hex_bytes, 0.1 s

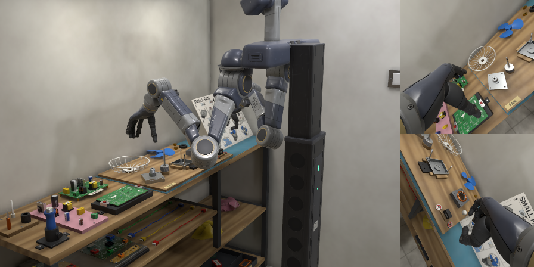R 123 520 2118, -1 99 15, -100 -1 5, 19, tips 17 23 106, 17 71 108, 6 44 74, -10 40 66, -21 39 60. L -222 436 1688, 0 100 0, 71 0 -70, 96, tips 15 12 123, 21 -106 124, 4 -106 125, -13 -107 122, -28 -104 102. Base. Camera 1476, 0 24 97, 100 2 0

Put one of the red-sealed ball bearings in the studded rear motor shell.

8C28738AC80B7D6796CE38008008008008008008008008008008008008008008007F8803803800800800000800800800800800800800800800800800800800800800800800800
